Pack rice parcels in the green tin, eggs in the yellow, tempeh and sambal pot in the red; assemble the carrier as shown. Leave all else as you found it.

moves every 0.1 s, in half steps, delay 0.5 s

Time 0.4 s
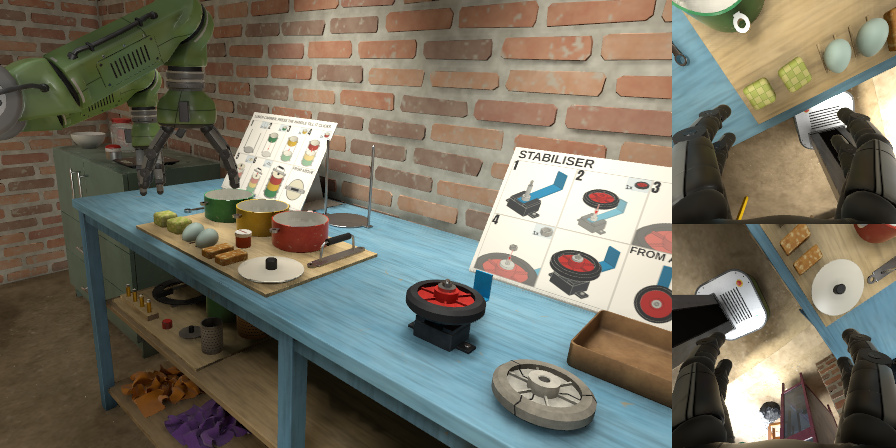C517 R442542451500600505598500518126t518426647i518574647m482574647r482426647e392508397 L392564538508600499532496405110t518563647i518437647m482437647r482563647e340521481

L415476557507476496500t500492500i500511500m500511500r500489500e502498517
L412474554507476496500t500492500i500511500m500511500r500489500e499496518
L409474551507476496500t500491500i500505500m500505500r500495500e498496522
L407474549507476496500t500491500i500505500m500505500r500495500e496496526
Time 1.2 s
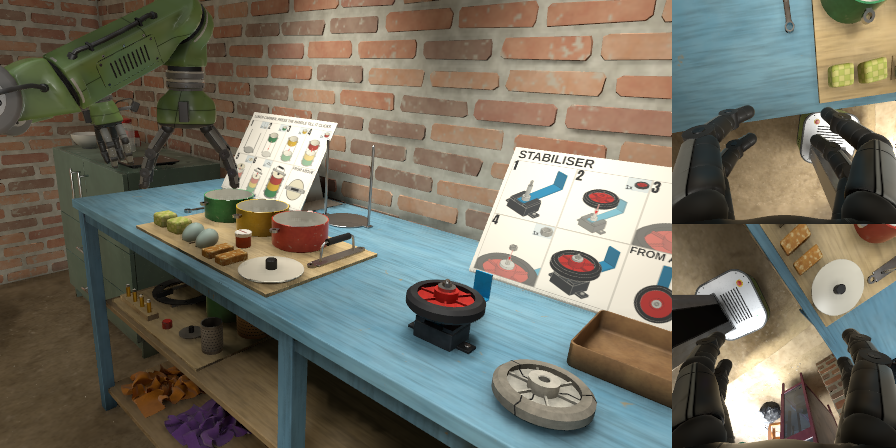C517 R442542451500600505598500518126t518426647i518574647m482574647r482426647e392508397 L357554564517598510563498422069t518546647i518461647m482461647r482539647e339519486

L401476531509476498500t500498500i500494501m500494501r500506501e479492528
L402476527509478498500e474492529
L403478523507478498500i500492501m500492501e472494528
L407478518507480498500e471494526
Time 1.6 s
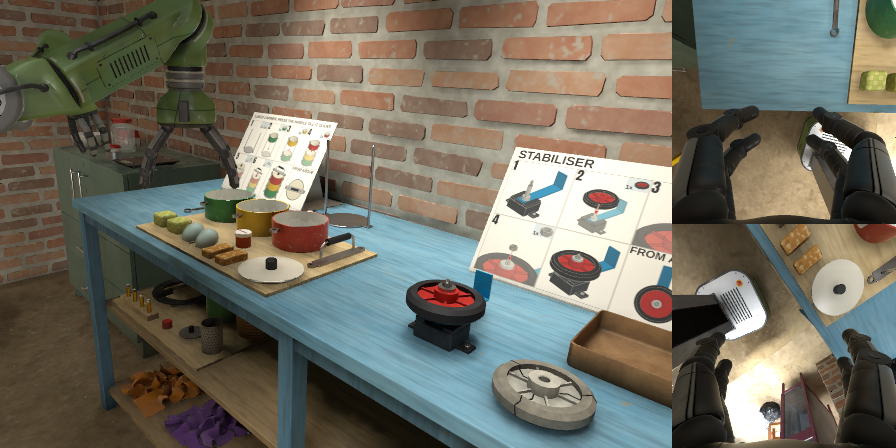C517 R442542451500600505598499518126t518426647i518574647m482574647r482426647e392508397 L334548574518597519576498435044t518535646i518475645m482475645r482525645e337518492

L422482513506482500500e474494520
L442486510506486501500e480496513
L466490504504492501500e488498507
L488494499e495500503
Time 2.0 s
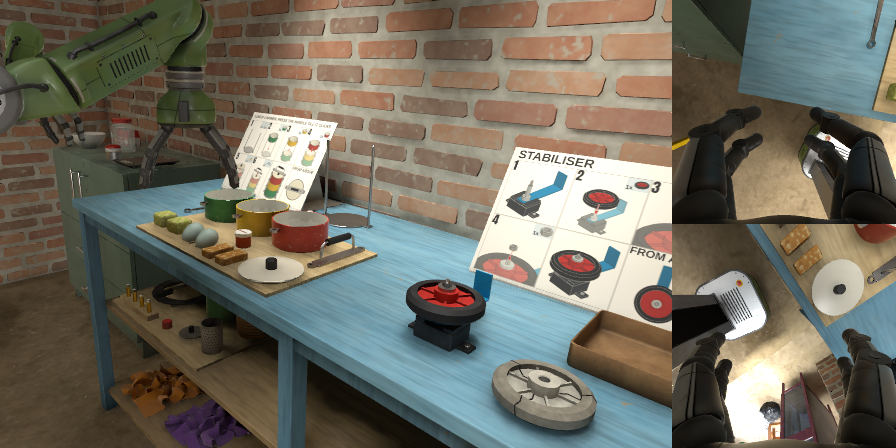C517 R442542451500600505598499518126t518426647i518574647m482574647r482426647e392508397 L316544580518595526585499447055t518536647i518465647m482465647r482535647e331516499

Le500500500
hold
hold
hold
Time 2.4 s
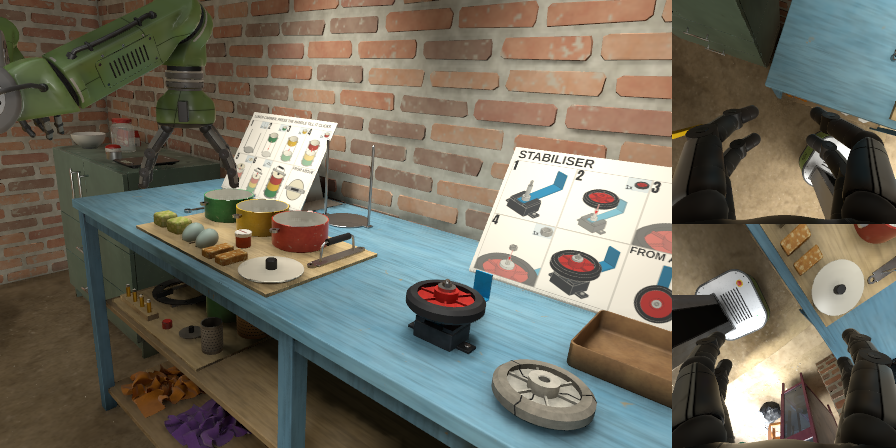C517 R442542451500600505598499518126t518426647i518574647m482574647r482426647e392508397 L303541583516594531590499455057t518536647i518464647m482464647r482536647e327515502

hold
hold
L501496496
hold
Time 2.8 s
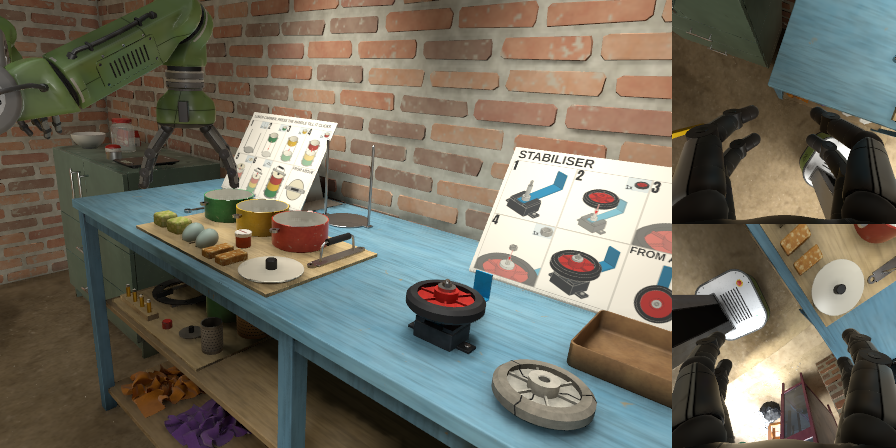C517 R442542451500600505598499518126t518426647i518574647m482574647r482426647e392508397 L303541583515594531590500456057t518536647i518464647m482464647r482536647e327515502

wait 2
B501497496
B503490486
B506479472
B509469459
B512460447
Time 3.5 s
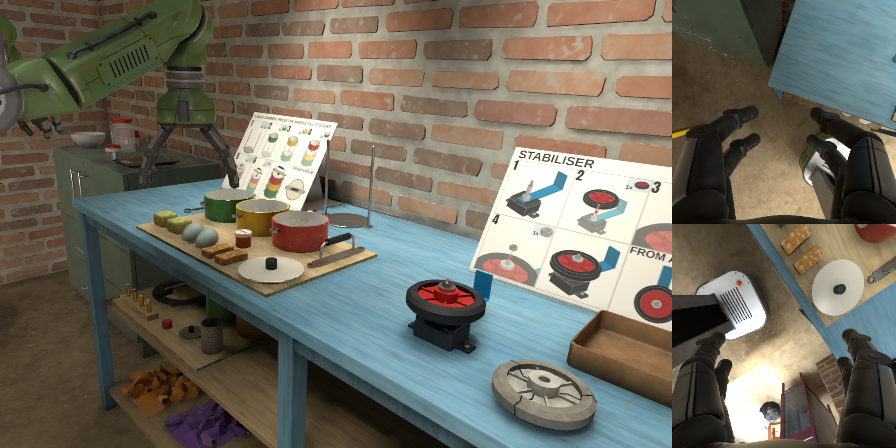C517 R442542451500600505598499518126t518426647i518574647m482574647r482426647e392508397 L303541583515594531590500455057t518536647i518464647m482464647r482536647e327515502

L508494492 B513452438
B514447431
B515444426
B515443424
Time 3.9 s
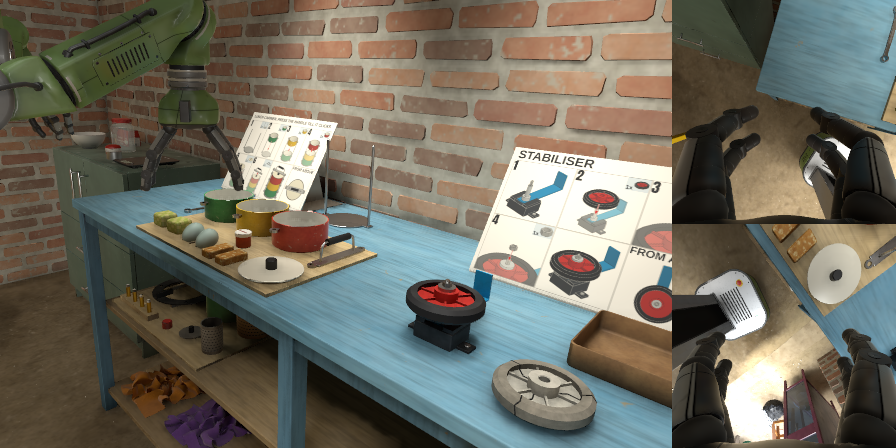C517 R451542436501600504600499509126t518426647i518574647m482574647r482426647e396508389 L325541580519594529585499447057t518536647i518464647m482464647r482536647e339515498

B514443425
B514446429
B513452436
B511459445
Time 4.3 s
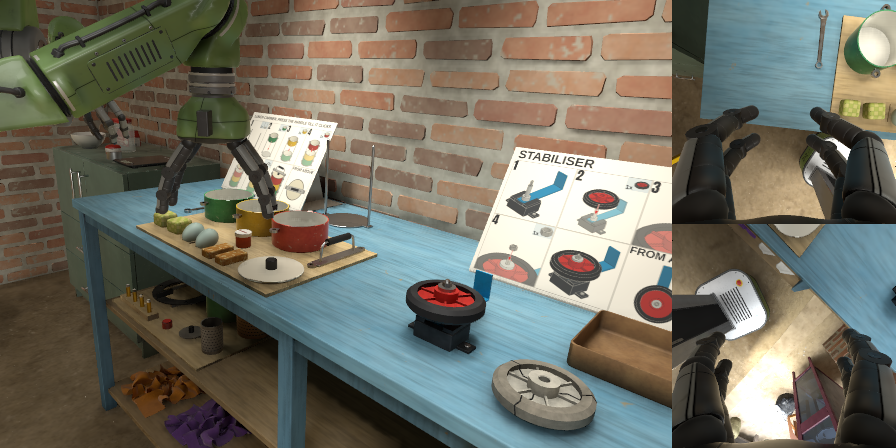C517 R468542397501600505599500488126t518426647i518574647m482574647r482426647e404508364 L375541564524594525572500431057t518536647i518464647m482464647r482536647e369515483

B509467456
B507477469
B504488484
hold
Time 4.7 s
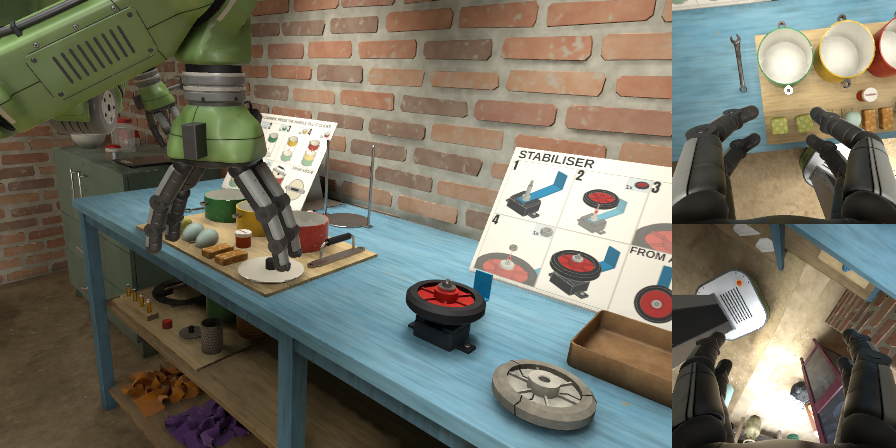C517 R475542361502600505595500470126t518426647i518574647m482574647r482426647e406508337 L413541542528594520559500419057t518536647i518464647m482464647r482536647e396515461

hold
hold
hold
hold
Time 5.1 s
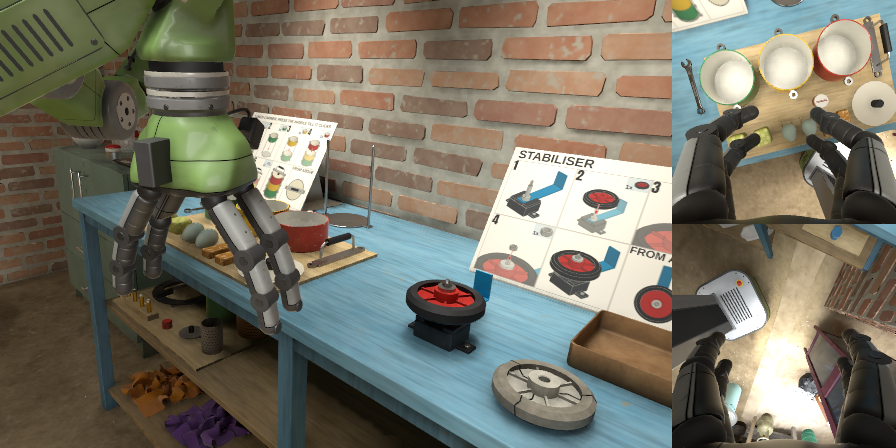C517 R476542341502600505592500461126t518426647i518574647m482574647r482426647e404508325 L432540527529594518550501414057t518536647i518464647m482464647r482536647e408515448

hold
L477504500500490500500
L454514511500478500500
L438520517500470500500
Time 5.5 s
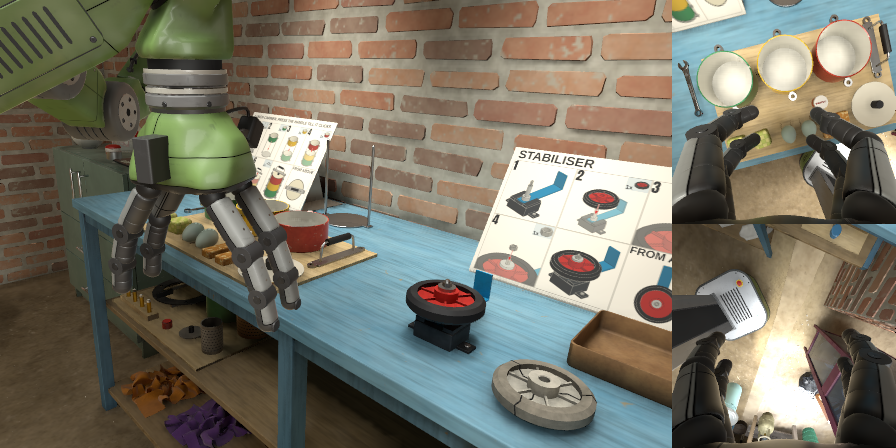C517 R476542343502600504592499461126t518426647i518574647m482574647r482426647e405508325 L432541529530594517550500414057t518536647i518464647m482464647r482536647e408515449

L433522518500466500500
L434520514502466500500
L439516511502470500500
L455512507502478500500
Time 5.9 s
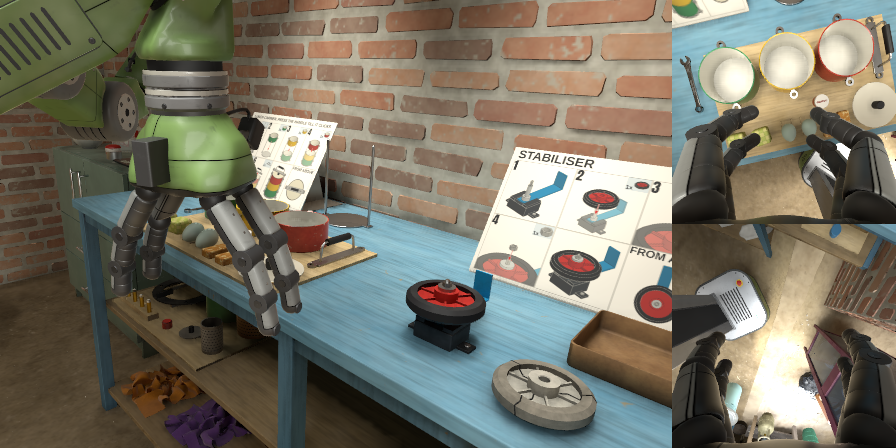C517 R476542342502600504592500461126t518426647i518574647m482574647r482426647e405508325 L426543530528594520559500419057t518536647i518464647m482464647r482536647e407516448

L470508505500486502500
L485504502500492502500
hold
hold
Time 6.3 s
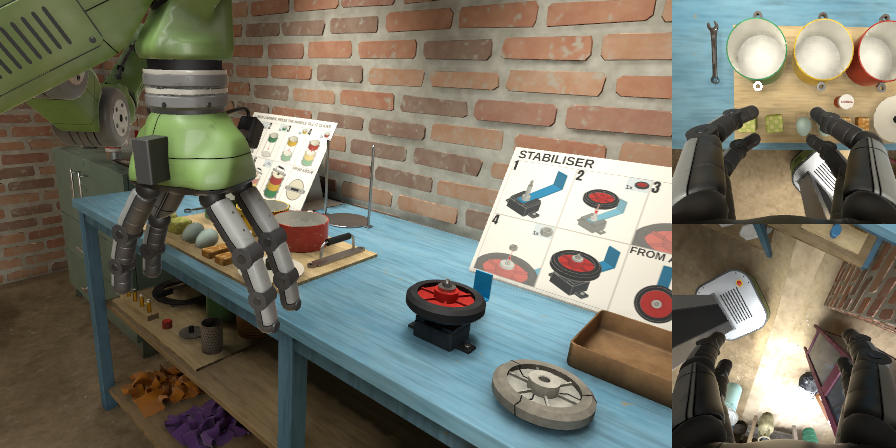C517 R476542343502600504592499461126t518426647i518574647m482574647r482426647e405508325 L413547534523594526576500435057t518536647i518464647m482464647r482536647e404518447

hold
B501501503
B505501511
B508501516
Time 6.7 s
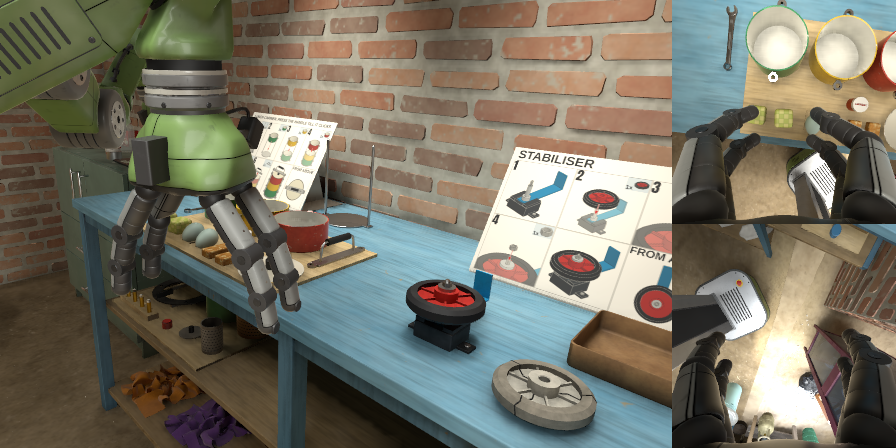C517 R476542343502600504592499461126t518426647i518574647m482574647r482426647e405508325 L410548535521594527579500439057t518536647i518464647m482464647r482536647e403518447

B506500513
hold
hold
hold
hold
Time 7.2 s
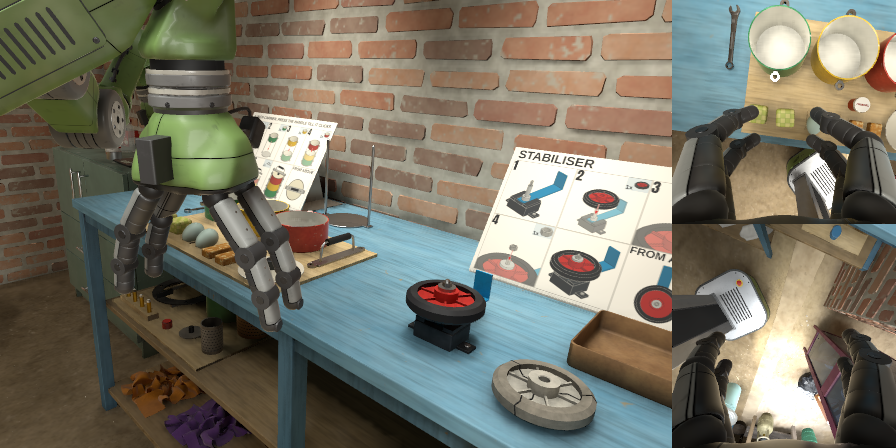C517 R478542345503600504593499463126t518426647i518574647m482574647r482426647e408508326 L407548536520594528581500441057t518536647i518464647m482464647r482536647e403518448

hold
hold
hold
hold
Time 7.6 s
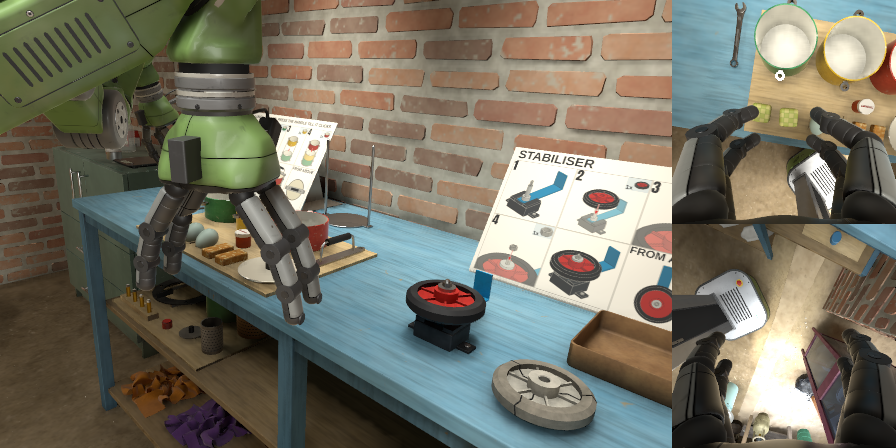C517 R480542346502600504593500464126t518426647i518574647m482574647r482426647e409508326 L407548536520594528581500442057t518536647i518464647m482464647r482536647e403518448

hold
hold
L498520493
L499546487500502500500
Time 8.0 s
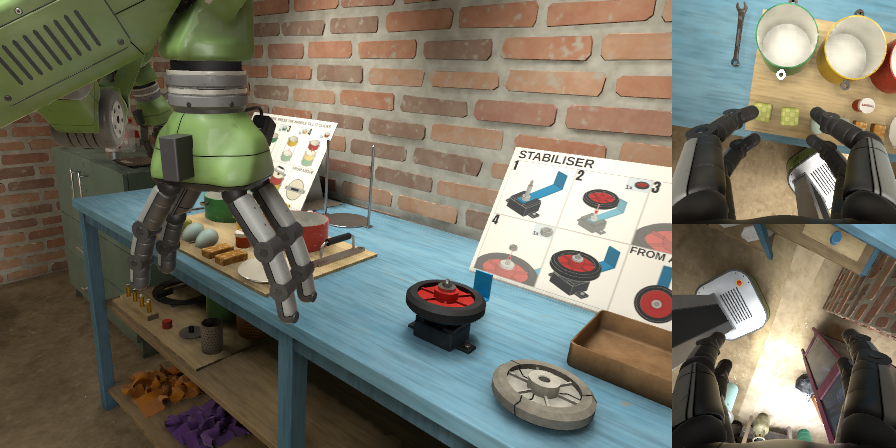C517 R479542346502600504593499464126t518426647i518574647m482574647r482426647e409508326 L406548536520594528581500442057t518536647i518464647m482464647r482536647e403518448

L499568481500504500500
L499578479
L499576479500502500500
L498562483502502499500
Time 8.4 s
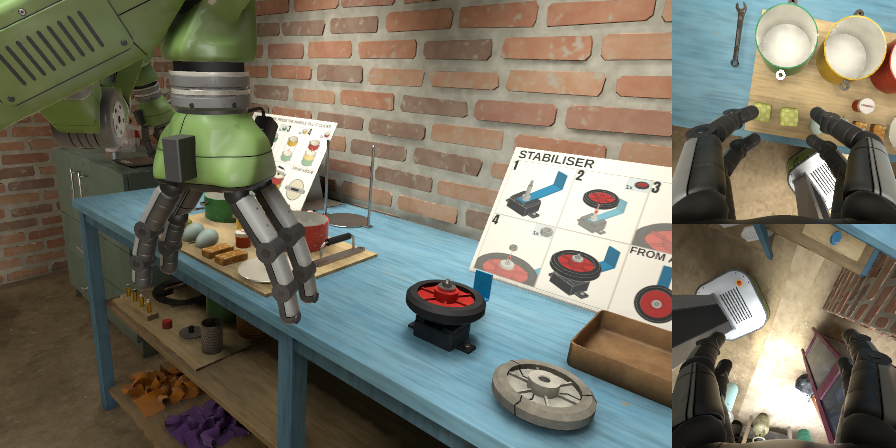C517 R479542346502600504593499464126t518426647i518574647m482574647r482426647e409508326 L406550535520594528581500441057t518536647i518464647m482464647r482536647e403519447

L497544487502502499500
L499528489500502500500
L500512494
hold
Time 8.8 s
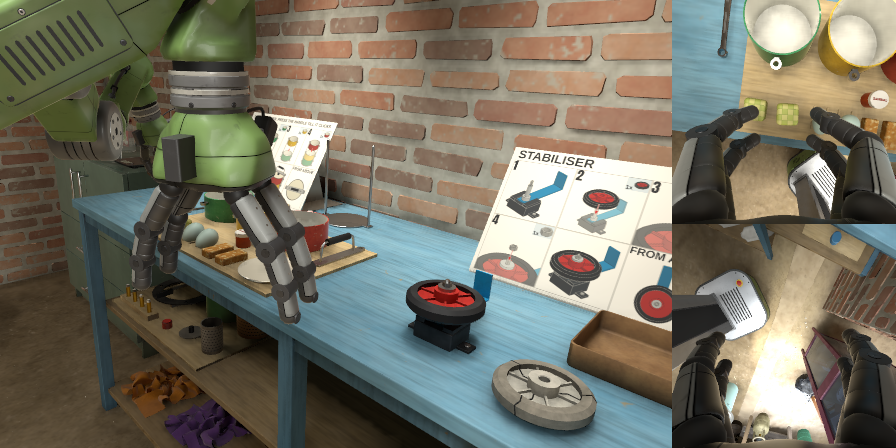C517 R479542346502600504593499464126t518426647i518574647m482574647r482426647e409508326 L407564532520594527580500440057t518536647i518464647m482464647r482536647e404525441

hold
L500518498
L500540498
L501554496500502500500
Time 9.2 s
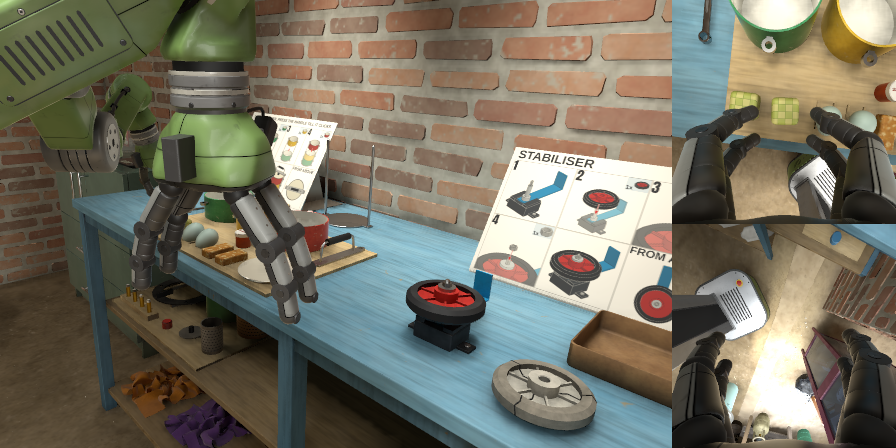C517 R479542346502600504593499464126t518426647i518574647m482574647r482426647e409508326 L406572530521594527579500438057t518536647i518464647m482464647r482536647e404527438

L500554498502502500500
L500548498
L499540498
L499534498
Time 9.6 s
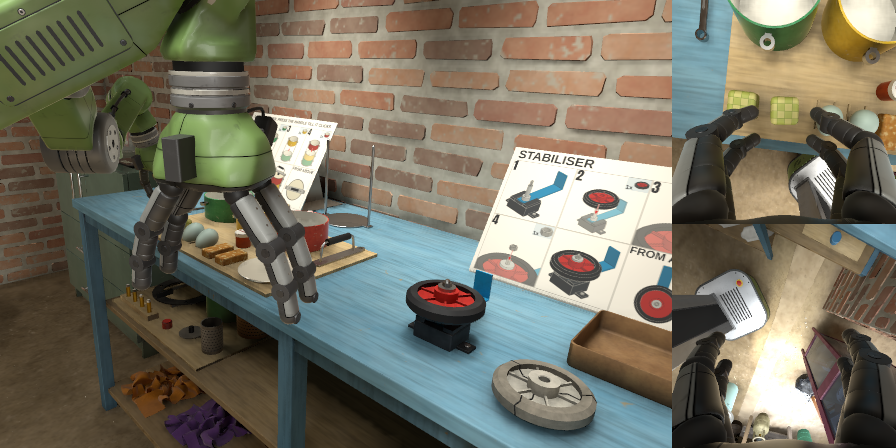C517 R479542346502600504593499464126t518426647i518574647m482574647r482426647e409508326 L406575530521594527579500438057t518536647i518464647m482464647r482536647e404528438

L499526498
hold
L500510498
L500510498
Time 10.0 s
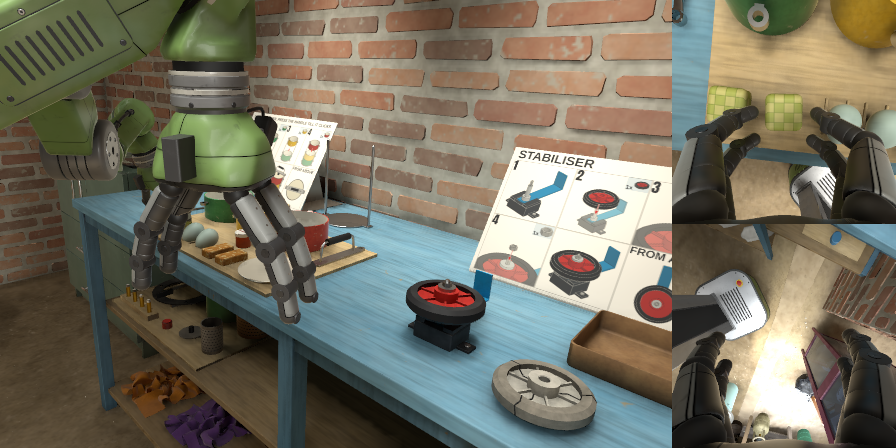C517 R479542346502600504593499464126t518426647i518574647m482574647r482426647e409508326 L407586530521594527578500438057t518536647i518464647m482464647r482536647e404530437

hold
Lt500491500i500507500m500506500r500498500
hold
hold
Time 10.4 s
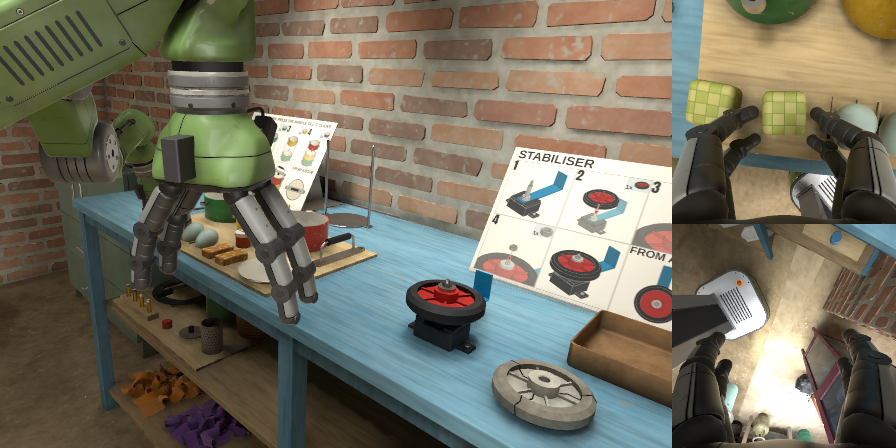C517 R479542346502600504593499464126t518426647i518574647m482574647r482426647e409508326 L406590530521594527578500438056t518536647i518464646m482464646r482536646e404530437

Lt500496500i500506500m500506501
Lt500495499i500506500
Lt500494499
Lt500492498m500503501r500499501
hold
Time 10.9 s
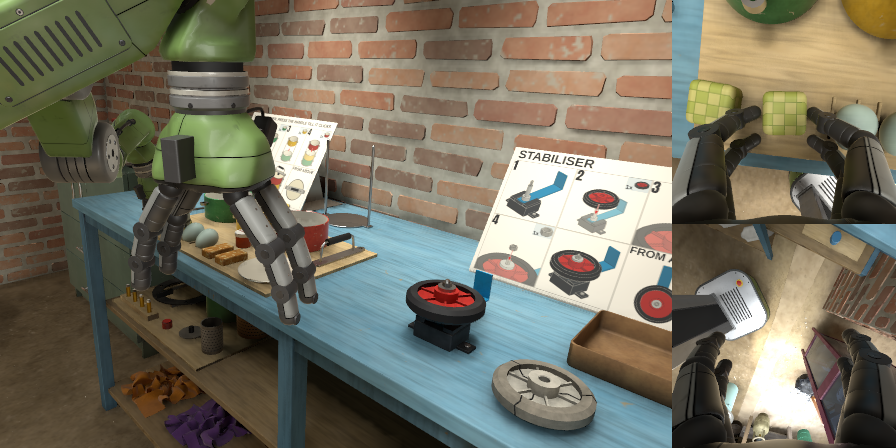C517 R479542346502600504593499464126t518426647i518574647m482574647r482426647e409508326 L406590530521594527578501438045t518530647i518468647m482465646r482537646e404530437

hold
Lt500501500
hold
hold
L501490496
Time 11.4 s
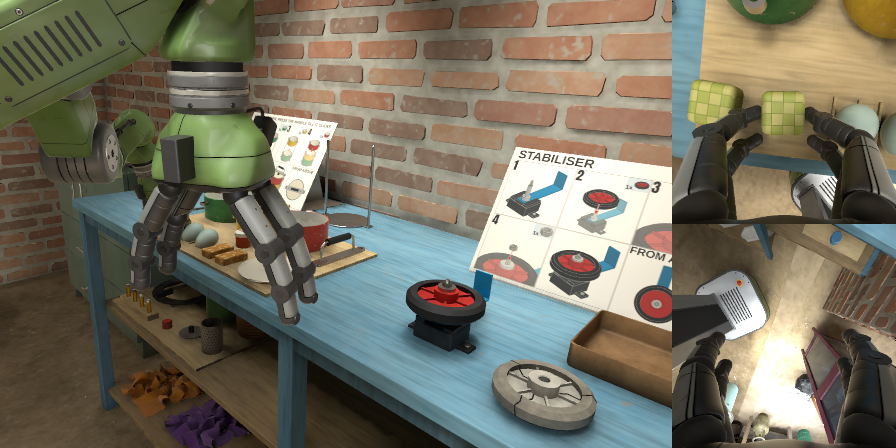C517 R479542346502600504593499464126t518426647i518574647m482574647r482426647e409508326 L406589530521594528578501438043t518528647i518468648m482467647r482537646e404531437

L501468496t500496499i500504499
L502442500t500493498
L502430500
L506422510
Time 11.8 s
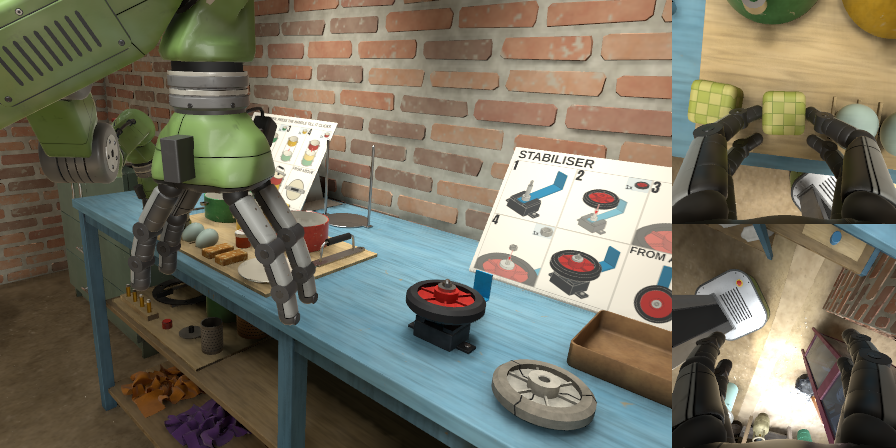C517 R479542346502600504593499464126t518426647i518574647m482574647r482426647e409508326 L406589530521594527578501438044t518530647i518470647m482467647r482536647e404530437

L513422522500502500500e497482536
L529444549500504500500e500484558
L543472573500506500500e503482577
L550488587498506500500e507478586
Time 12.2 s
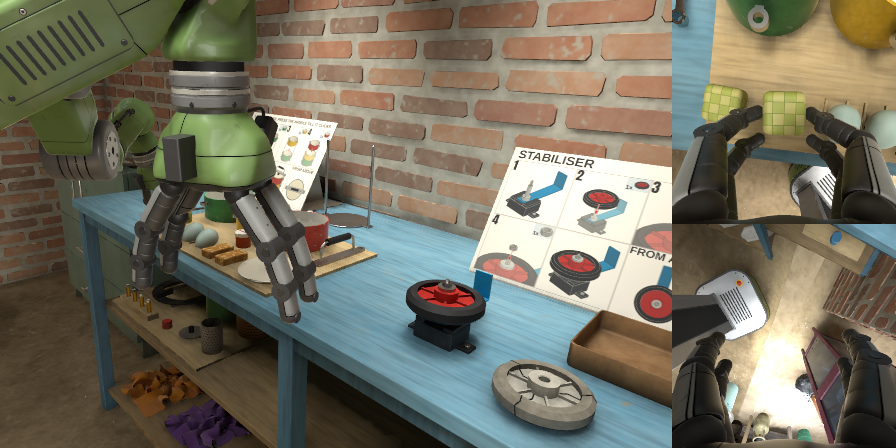C517 R479542346502600504593499464126t518426647i518574647m482574647r482426647e409508326 L407578530521594527578501438043t518528646i518469647m482469648r482536647e404528437

L552492589
L552494588500504498500
L553492584502506499500
L550492579504506501500
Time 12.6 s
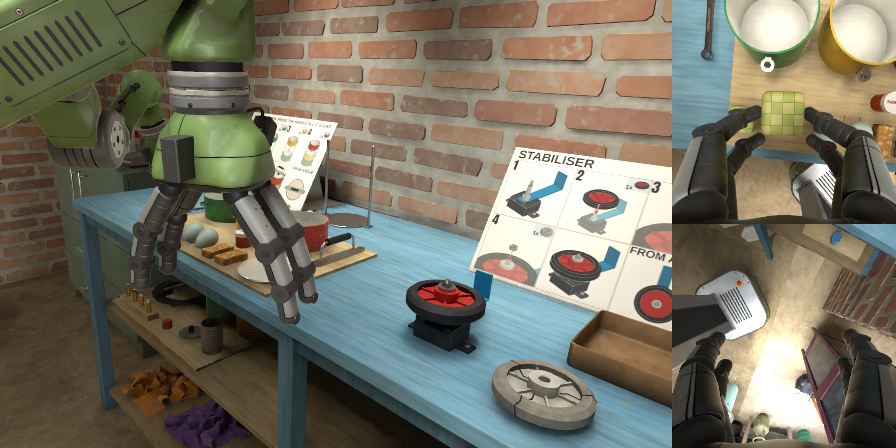C517 R479542346502600504593499464126t518426647i518574647m482574647r482426647e409508326 L413568539521594527577501436043t518528646i518469647m482469648r482536647e404525448

L543492573502504500500
L535494558502504499500
L525496539
L510498519
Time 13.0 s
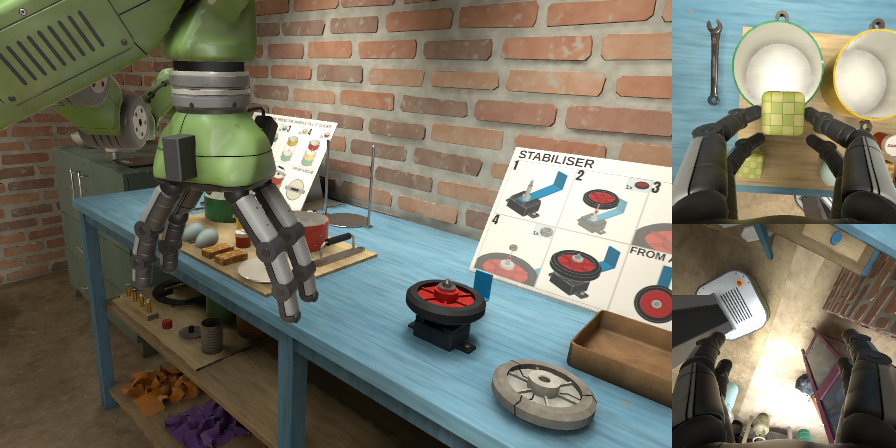C517 R479542346502600504593499464126t518426647i518574647m482574647r482426647e409508326 L424567559523594525574499433043t518528646i518469647m482469648r482536647e407518467

L501496504
L499496498
hold
L499502498
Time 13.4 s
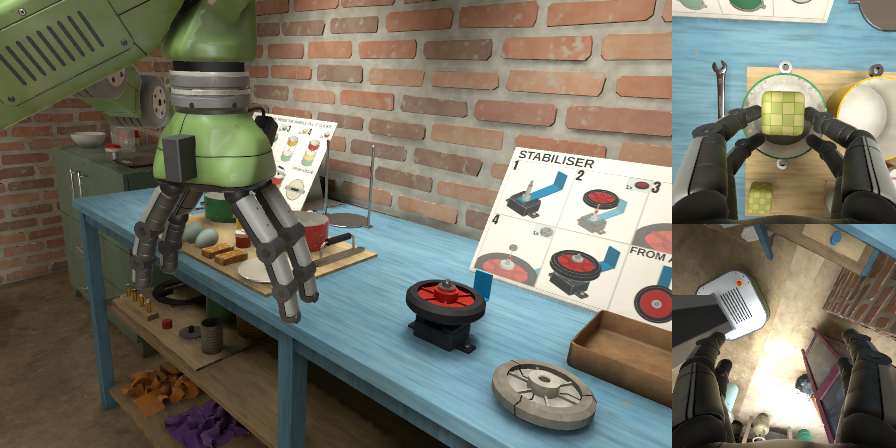C517 R480542346502600504593499464126t518426647i518574647m482574647r482426647e409508326 L432567571524594524572500431043t518528646i518469647m482469648r482536647e411511479

L500524498
L503546497500502500500
L505558497
L506558501502502500500
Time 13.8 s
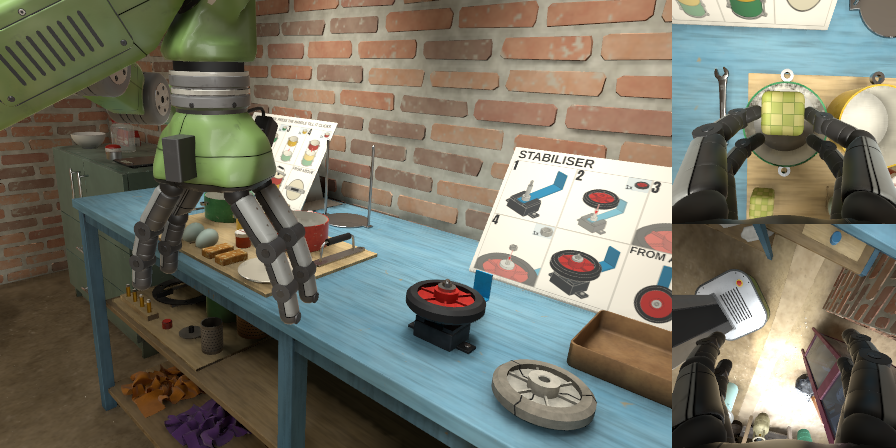C517 R479542346502600504593499464126t518426647i518574647m482574647r482426647e409508326 L433567572524594525572500431043t518528646i518469647m482469648r482536647e411511480

L509552504
L511544507
L507532506
L505520503
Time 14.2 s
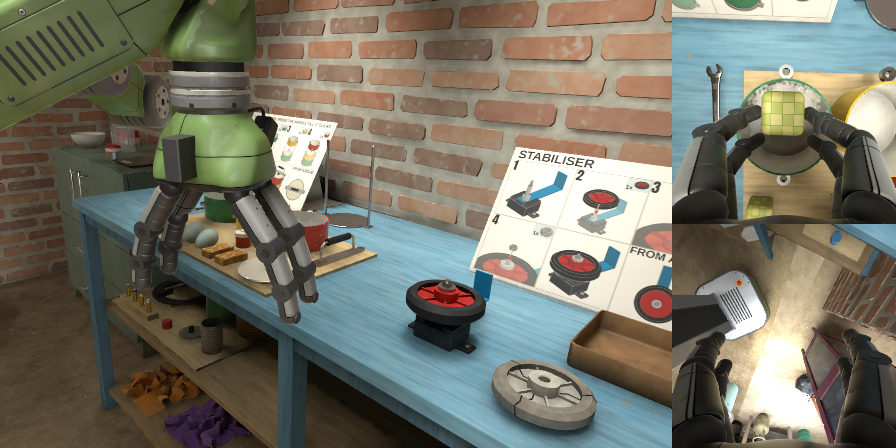C517 R479542346502600504593499464126t518426647i518574647m482574647r482426647e409508326 L434577572524594524572500430043t518528646i518469647m482469648r482536647e411513480

L502508500
hold
Lt500500501
hold
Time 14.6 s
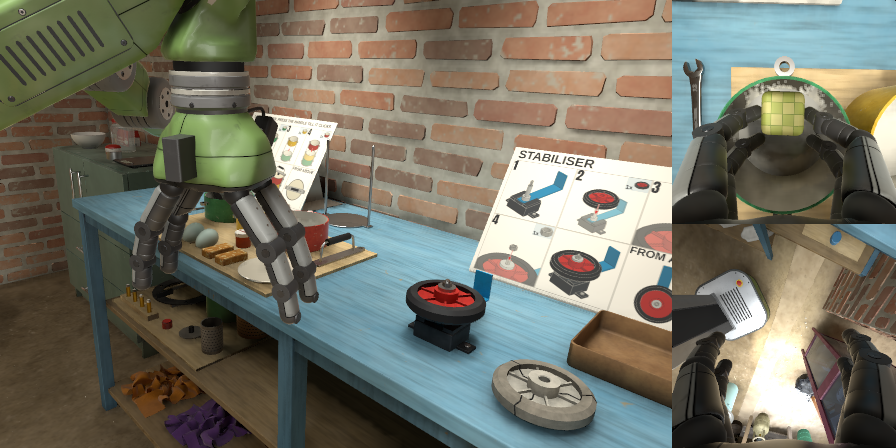C517 R480542346502600504593499464126t518426647i518574647m482574647r482426647e409508326 L436585574524594525571500430043t518528646i518469647m482469648r482536647e412513483

L498498500t500506501i500495500
Lt500508499i500492500
Li500491500
Lt500502499i500491500
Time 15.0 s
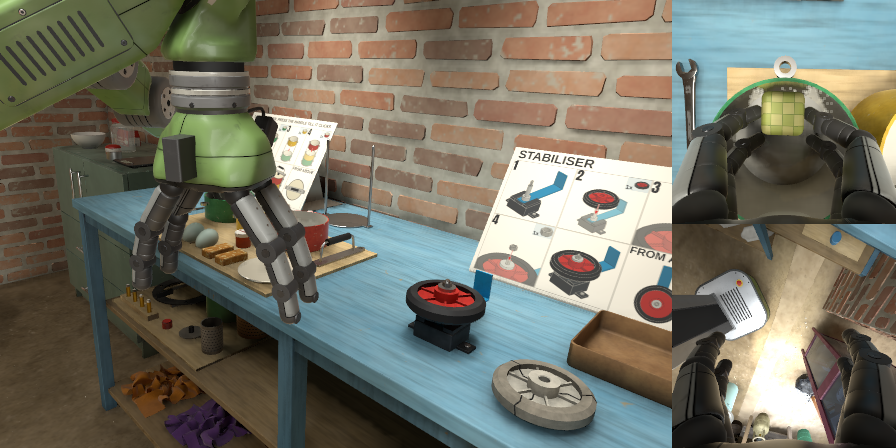C517 R479542346502600504593499464126t518426647i518574647m482574647r482426647e409508326 L436587574524594525571501430044t518529647i518469647m482469648r482536647e413513483

L499498498t500498500i500491501
Lt500496500
hold
Li500492500
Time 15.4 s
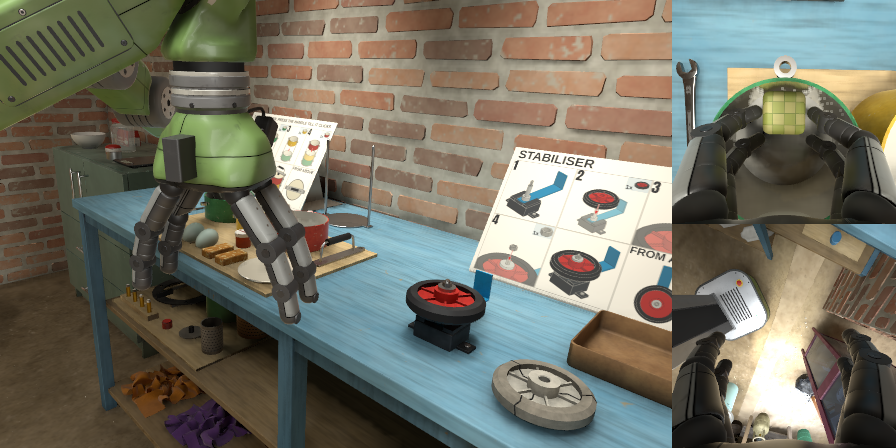C517 R479542346502600504593499464126t518426647i518574647m482574647r482426647e409508326 L436587574524594525571500430053t518536647i518467647m482469648r482535647e412513483

Li500493499
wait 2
L493476494
L488454489
L487442486500500500500i500504500
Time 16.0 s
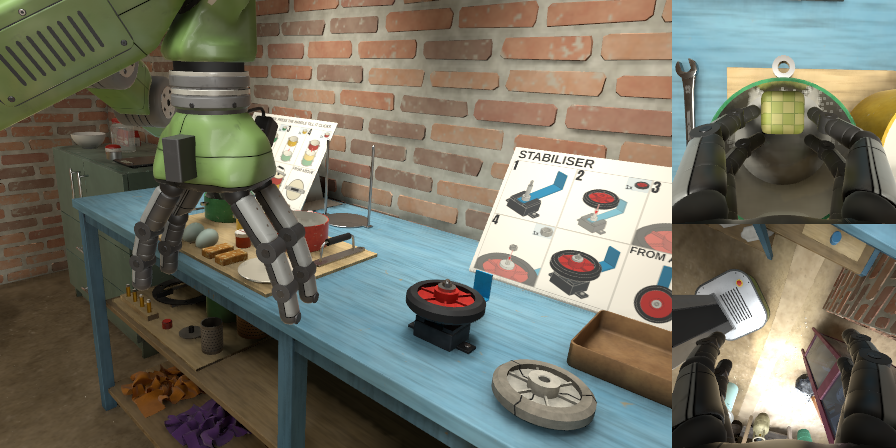C517 R480542346502600504593499464126t518426647i518574647m482574647r482426647e409508326 L436587574524594525571500430052t518533646i518465647m482469648r482533647e412512483

L487440484
L480440482t500501500i500506500
L467446477498500501500t500502500i500501500
L443468463495500503500
L423492447495502505500t500502500
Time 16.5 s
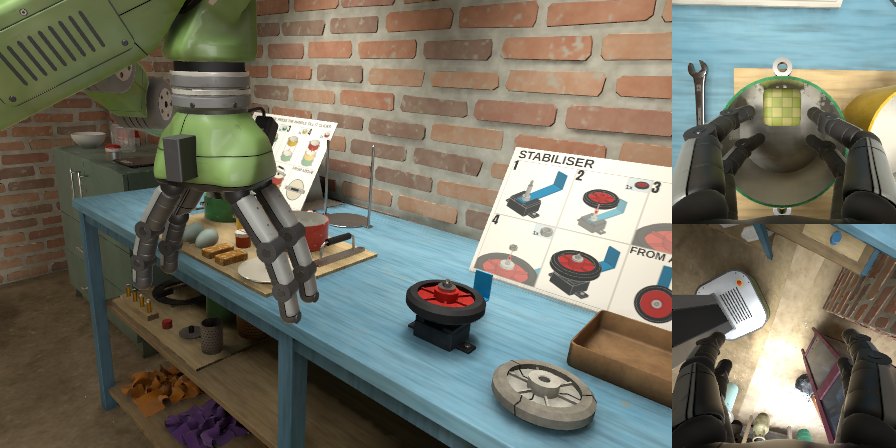C517 R480542346502600504593499464126t518426647i518574647m482574647r482426647e409508326 L434579573524594525572500430057t518533646i518460647m482469648r482535647e412513480

L412506440495502505500
L412508440495500503500
L417508444495500505500
L425506448495500505500
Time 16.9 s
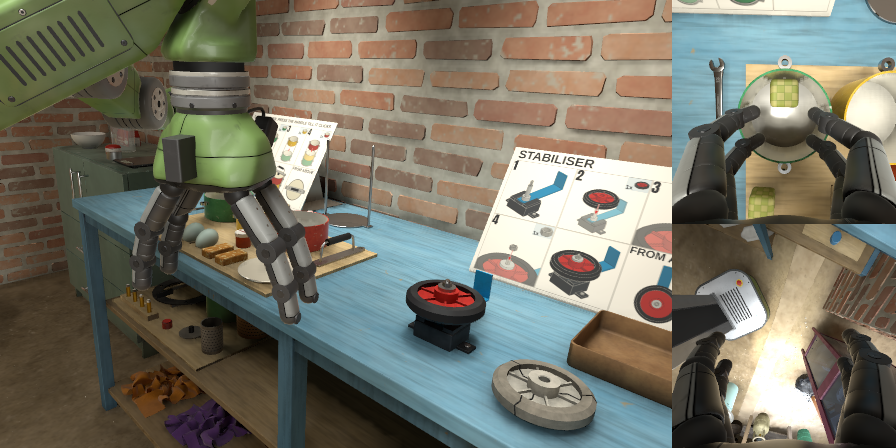C517 R480542346502600504593499464126t518426647i518574647m482574647r482426647e409508326 L425569566522595523571501430054t518535646i518465647m482469648r482535647e409513476

L439504458495500503500
L458504471496500501500
L477502484
hold
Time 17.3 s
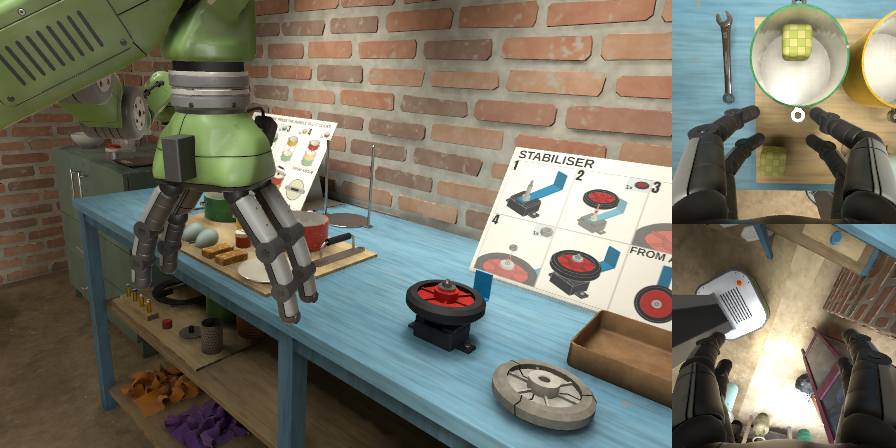C517 R479542346502600504593499464126t518426647i518574647m482574647r482426647e409508326 L407571555519596521571501430055t518536646i518465647m482469648r482535647e403518466

L499500498500500502500
L500498498
hold
hold
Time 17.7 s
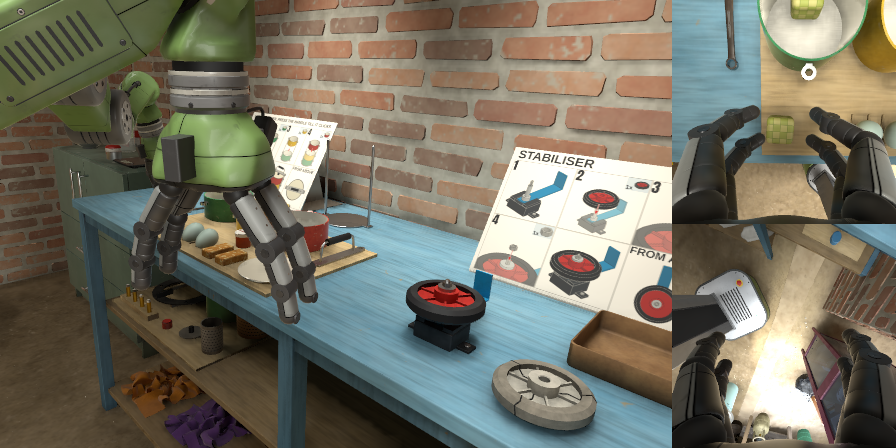C517 R479542346502600504593499464126t518426647i518574647m482574647r482426647e409508326 L399572550519596519571500430055t518536646i518465647m482469648r482535647e400519462

hold
L496522499500502500500t500503501i500497500m500492499r500503500
L493546502500504500500
L493554502t500502500
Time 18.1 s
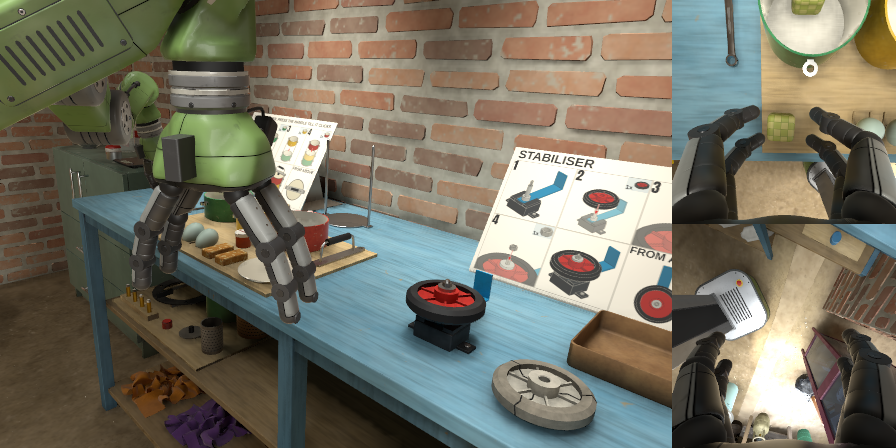C517 R479542346502600504593499464126t518426647i518574647m482574647r482426647e409508326 L399572550518597519571500430055t518536646i518465647m482469648r482535647e400519462

L496546501500502500500
L499540498
L499530498
L499518498
hold
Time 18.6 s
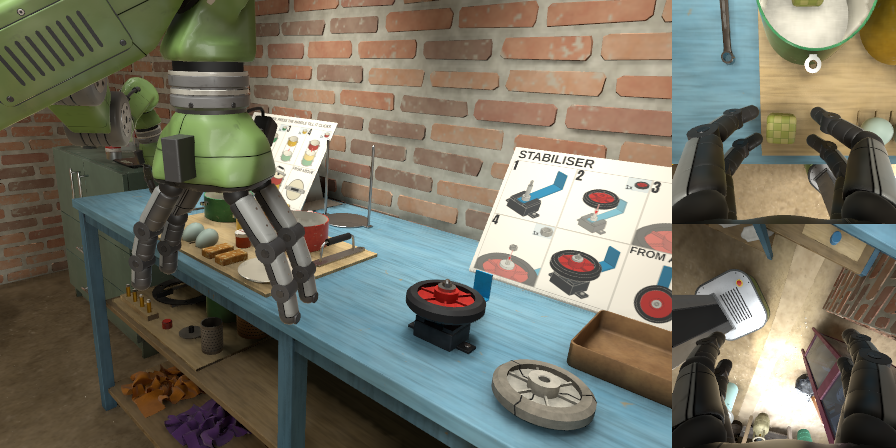C517 R479542346502600504593499464126t518426647i518574647m482574647r482426647e409508326 L398578550518597518570500428059t518538647i518463647m482463647r482537647e399520463

hold
L500498498
Lt500498500i500502500m500508500r500492500
Lm500507500
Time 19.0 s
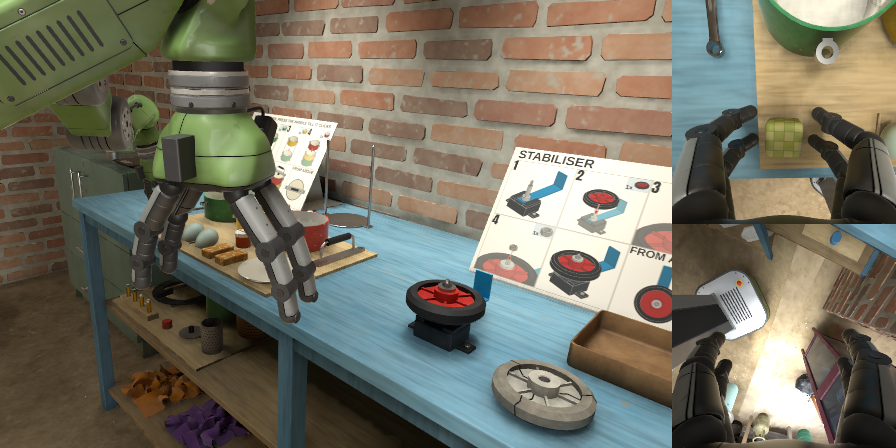C517 R479542346502600504593499464126t518426647i518574647m482574647r482426647e409508326 L398587550519597517569500428060t518538647i518462647m482461647r482538647e399522463

Lm500507500r500492500
Lm500507500r500494500
Lm500507500
Lm500507500r500494499
Lm500507499r500493498
